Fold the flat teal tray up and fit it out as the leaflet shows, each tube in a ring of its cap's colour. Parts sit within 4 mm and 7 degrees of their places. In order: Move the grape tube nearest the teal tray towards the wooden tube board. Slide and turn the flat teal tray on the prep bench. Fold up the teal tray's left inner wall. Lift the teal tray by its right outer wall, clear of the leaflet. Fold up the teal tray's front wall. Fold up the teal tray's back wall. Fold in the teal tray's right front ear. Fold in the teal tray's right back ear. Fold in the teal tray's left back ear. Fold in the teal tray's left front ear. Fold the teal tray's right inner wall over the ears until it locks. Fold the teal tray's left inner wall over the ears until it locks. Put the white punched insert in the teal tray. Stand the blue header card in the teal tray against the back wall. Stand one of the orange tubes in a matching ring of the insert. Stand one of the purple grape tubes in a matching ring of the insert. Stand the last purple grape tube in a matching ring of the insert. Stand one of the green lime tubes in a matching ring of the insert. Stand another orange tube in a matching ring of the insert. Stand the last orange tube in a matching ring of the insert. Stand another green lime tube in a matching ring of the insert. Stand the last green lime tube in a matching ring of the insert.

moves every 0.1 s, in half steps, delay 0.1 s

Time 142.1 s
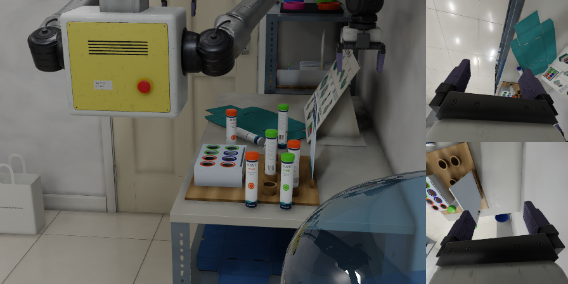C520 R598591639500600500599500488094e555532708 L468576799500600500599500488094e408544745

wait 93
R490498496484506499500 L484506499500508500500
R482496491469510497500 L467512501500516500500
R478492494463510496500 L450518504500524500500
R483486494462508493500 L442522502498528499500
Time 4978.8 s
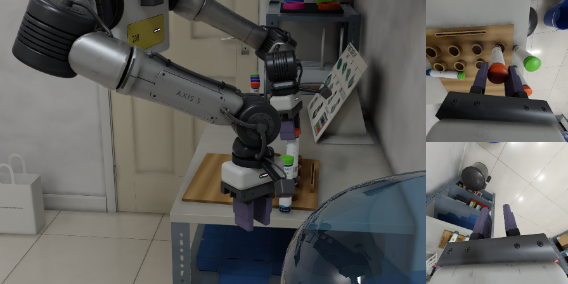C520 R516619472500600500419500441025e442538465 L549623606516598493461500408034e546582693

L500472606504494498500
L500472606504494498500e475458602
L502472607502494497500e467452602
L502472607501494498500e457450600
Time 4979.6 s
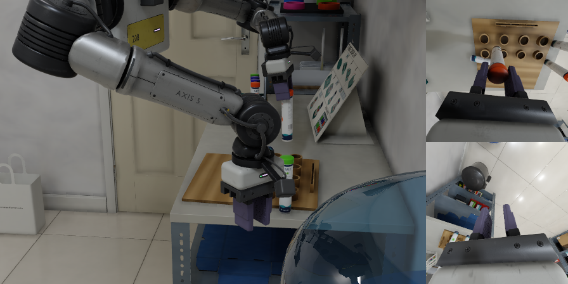C520 R516619472501600500419500441025e442538465 L550610652521598498469505405034e528561737

L492480608502494497500
L488486608502494497500
L479494607504494498500
L472500605504492498500
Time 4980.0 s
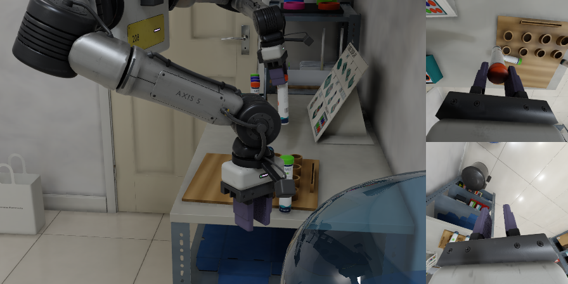C520 R516619472500600500419500441025e442538465 L548606676523597501473507404034e508545753

L468504605502494497500
L467506607502494497500e399414529
L467506607502494497500e401422519
L466506604502494497500
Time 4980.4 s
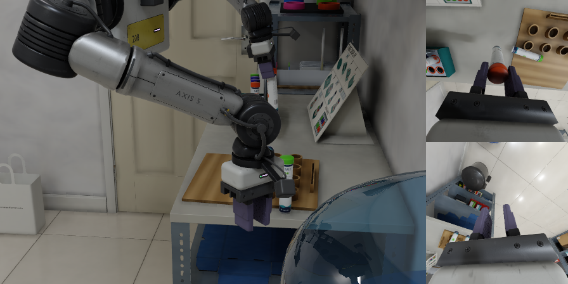C520 R516619472500600500419500441025e442538465 L541608699525597504478509403034e486527760

L466506604502494497500
L466506604501494498500
L465506606503494499500
L464508604504494498500
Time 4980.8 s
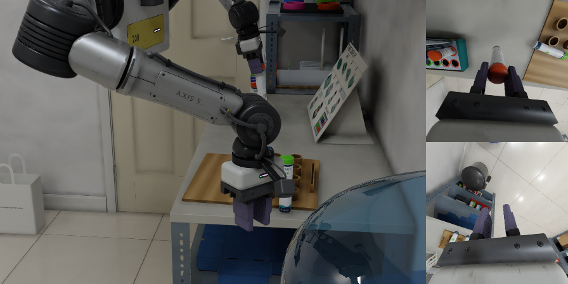C520 R516619472500600500419500441025e442538465 L534609721527596505482510402034e470512759

L462510603502494497500
L463510602502494497500e459466486
L463512602502492497500
L461514601502492497500
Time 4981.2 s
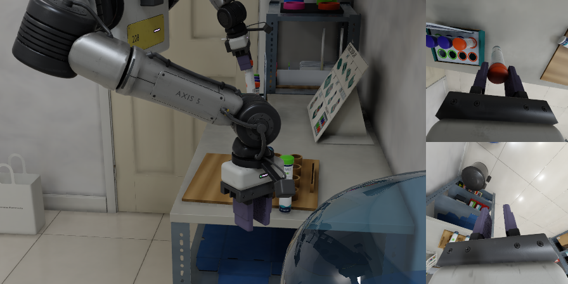C520 R516619472500600500419500441025e442538465 L526611744529595508487513402034e462504756

L458516601502494497500
L459516600502494497500
L466518592502494497500
L478520581502496497500
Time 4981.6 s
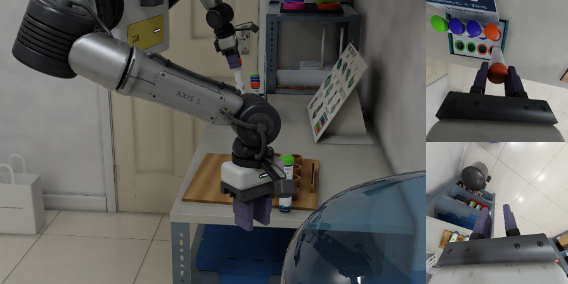C520 R516619472500600500419500441025e442538465 L518615766532594511493514401034e464500754

L501524552
L519524523502498501500
L517516506
hold
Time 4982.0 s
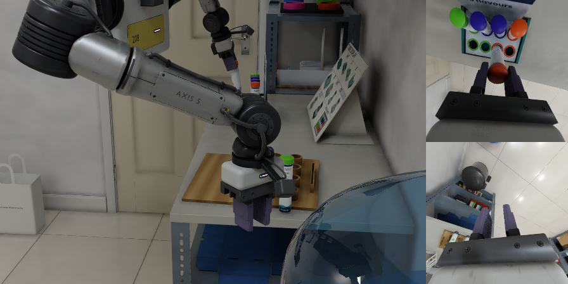C520 R516619472500600500419500441025e442538465 L518620775532594512494515401034e471503756

hold
hold
hold
hold
hold
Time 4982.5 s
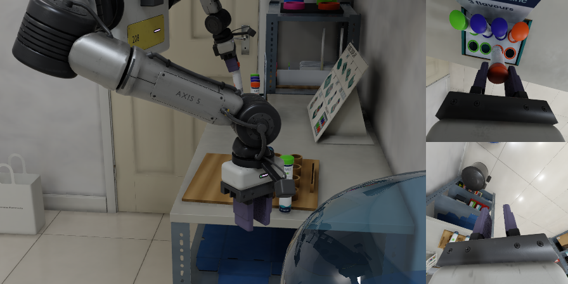C520 R516619472500600500419500441025e442538465 L518620775532594512494515401034e471503756

L499508497500498500500
L500518496503496499500
L498518492e451540514
L495514492e471524508
L498510496499500502500e501508503
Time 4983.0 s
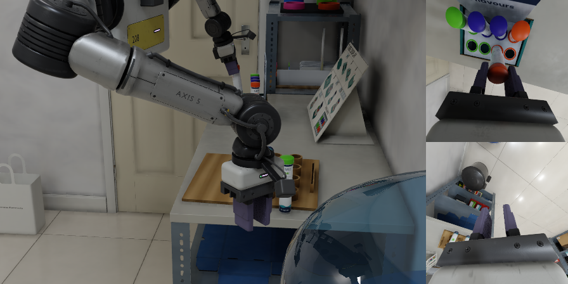C520 R516619472500600500419500441025e442538465 L518623774532594514496516401034e464509758

L500510500497500505500e526498500
L504508505493500507500e560486495
L510506514495500509500e539496498
L514510516494500510500e492528509
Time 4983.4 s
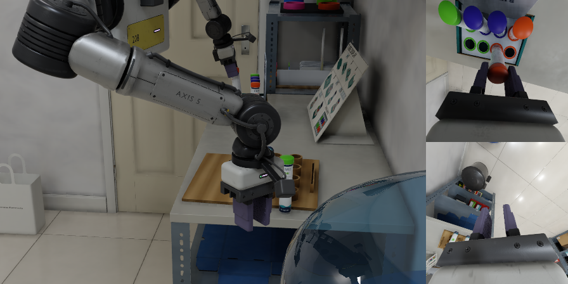C520 R516619472500600500419500441025e442538465 L518625775528595511496513401034e471509758

L517520515486500515500e476550516
L517530515483500516500
L515538509488500511500
L507540504494500506500
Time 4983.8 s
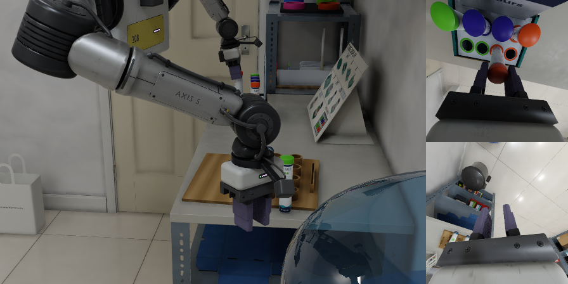C520 R516619472500600500419500441025e442538465 L522630778518598502495503400034e470520761

L502532501
L499518502
L499508502
hold
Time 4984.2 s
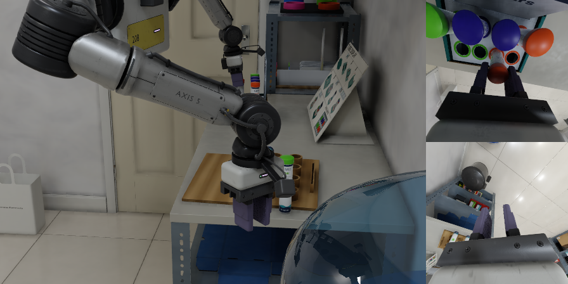C520 R516619472500600500419500441025e442538465 L522636778517599500495501400034e472523761

hold
hold
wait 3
L500502500500502500510
hold
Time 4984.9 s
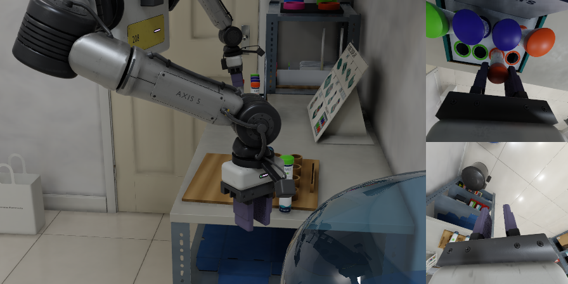C520 R516619472500600500419500441025e442538465 L522636778517599500494501400034e472523761

L500502500502500501500
hold
hold
hold
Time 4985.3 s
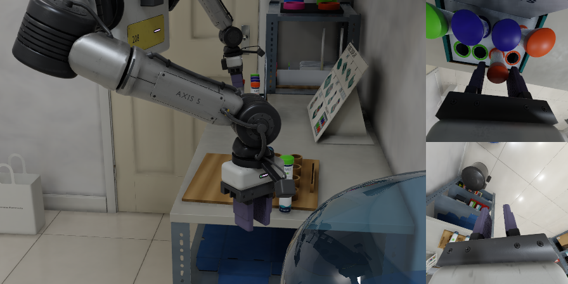C520 R516619472500600500419500441025e442538465 L522637778516599501494502400044e472523761

L500494500
L500480500
L497464501
L494454501
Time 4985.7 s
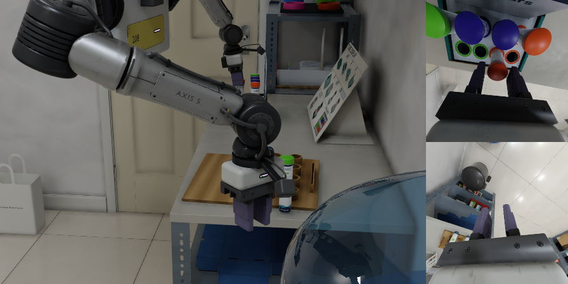C520 R516619472500600500419500441025e442538465 L522632778516599501494502400044e470521761

L491452499
L487460502
L486472500
L491488499
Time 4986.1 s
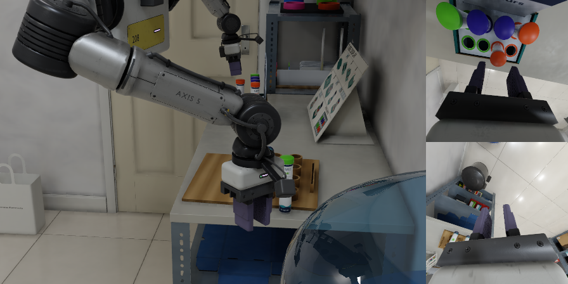C520 R516619472500600500419500441025e442538465 L520624779516599501494502400044e464515760

hold
L500500500
hold
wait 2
B500500505
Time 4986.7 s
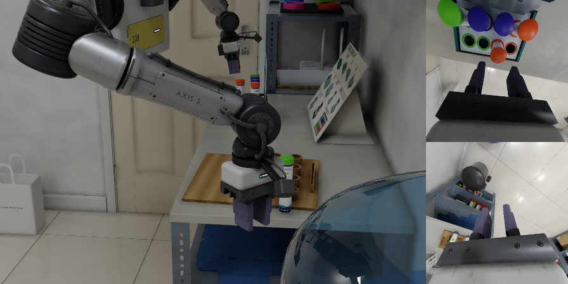C520 R516619472500600500419500441025e442538465 L519623778516599501494502400044e464515760

B500500515
B500500527
B500500540
B500500551
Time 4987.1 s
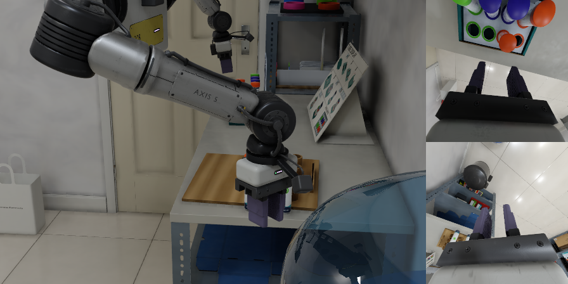C520 R527619478500600500424500436025e453538466 L507624784516599502502502400044e453515761

B500500560
B500500567
B500500573
B500500576
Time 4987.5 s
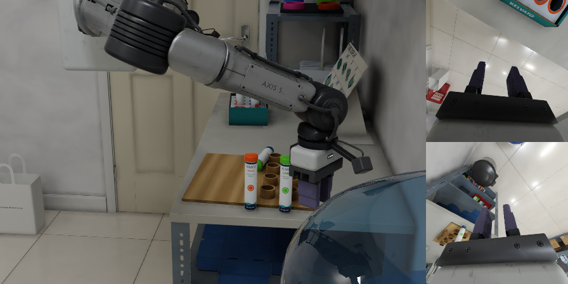C520 R553619498500600500438500422025e483538472 L473624794516599505522502402044e424515761

B500500577
B500500574
B500500570
B500500564
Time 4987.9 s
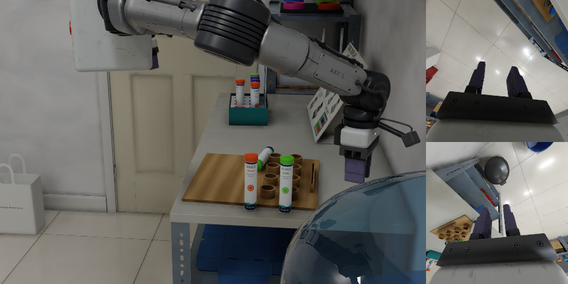C520 R576619527500600500457500410025e514538485 L432623798514599508543502410044e392515754

B500500556
B500500545
B500500534
B500500521
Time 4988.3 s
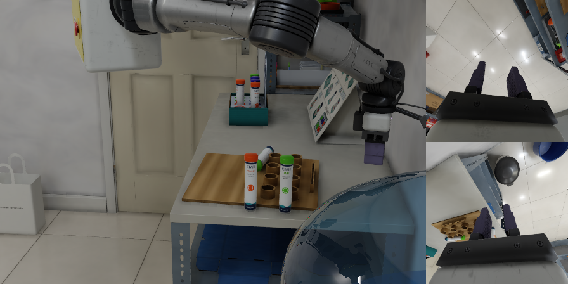C520 R587619547500600500470500405025e532538497 L406623795513599510555502417044e373515746

B500500509
hold
hold
hold
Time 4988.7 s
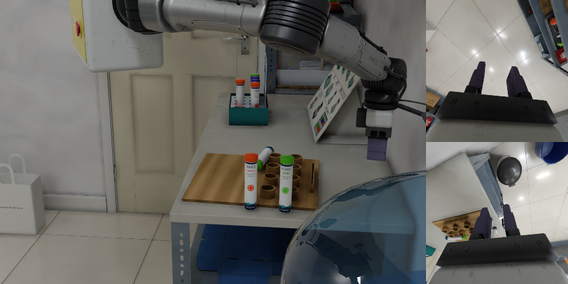C520 R589619550500600500472500404025e534538499 L404624794513599511557502418044e371515745

hold
L519498488500502500500
L543496477500504500504
L566492466500506500500
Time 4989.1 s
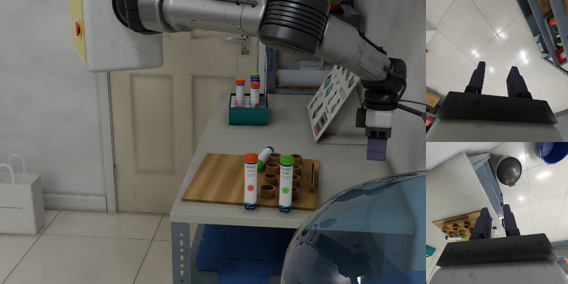C520 R588619550500600500472500404025e534538499 L408623792513599510555502417044e373513746

L581490456500506500506
L590490450500506500500
L594490447498508499503
L594490447498508499500e518510516
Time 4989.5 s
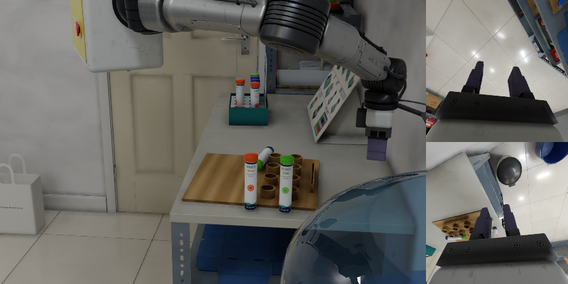C520 R589619550500600500472500404025e534538499 L426621781513599510551502414053e380509750

L593490449500508500503e516518517
L593490449500508500500e516526519
L591488448498506499503
L592488446498506499500
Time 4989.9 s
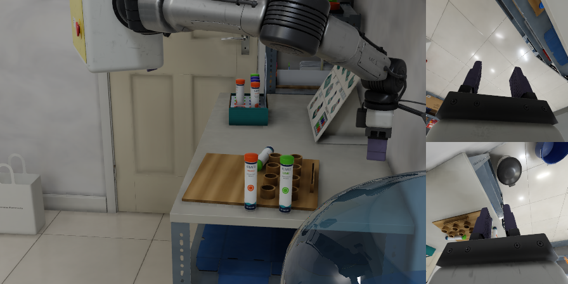C520 R589619550500600500472500404025e534538499 L446618770514599509546501411058e384515754

L590492445500508500500
L589494440500508500500
L585494435498508499500
L581496430498508499500
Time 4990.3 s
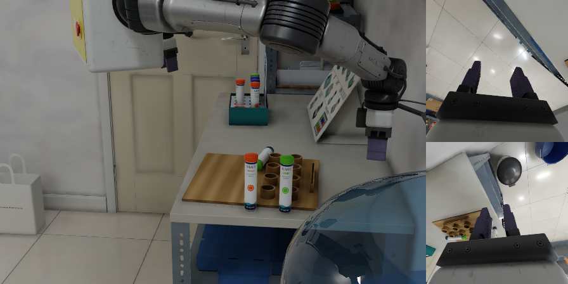C520 R589619550500600500472500404025e534538499 L465617757514599507541501409058e391526760

L576498427500508500500
L573500423500508500500
L571500419500508500500
L571500419498508499500
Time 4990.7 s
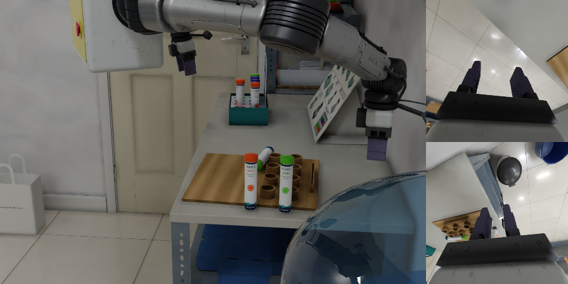C520 R589619550500600500472500404025e534538499 L481616740514599507535501406058e404542766

L571500419498508499500
L570500421500508500500e591580505
L568500417500508500500e601576497
L561500413500508500500
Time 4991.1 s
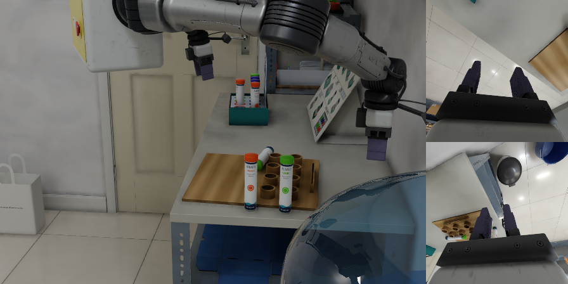C520 R589619550500600500472500404025e534538499 L496616723515599506530501405058e423559767

L552502408500508500500
L539500402498508499500
L533500398498508499500
L524500397500508500500
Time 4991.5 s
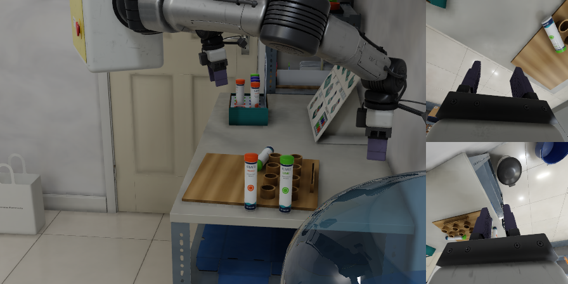C520 R589619550500600500472500404025e534538499 L506616702515599504524500403058e444574761

L519500394500508500500
L516500395500508500500e593548445
L516500395500508500500e593542438
L516500395498508499500e593536430
